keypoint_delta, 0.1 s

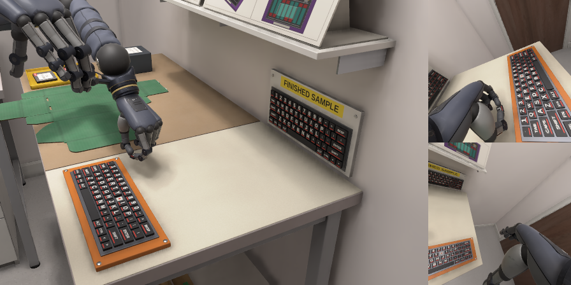R -219 172 516, 0 100 0, 95 0 -32, 96, tips 15 -12 123, 21 106 124, 4 106 125, -13 107 122, -28 104 102. L -174 445 754, -10 99 -10, -74 0 68, 4, tips 18 -33 107, 18 -59 109, 6 -45 65, -10 -42 57, -21 -41 52. Base. Camera 485, 0 47 88, 100 0 0

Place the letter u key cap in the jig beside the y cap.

R500500500500500500500500500 L496505434502500504490500505t500497498i501505497m500500500r500501500l500500500 B500500500
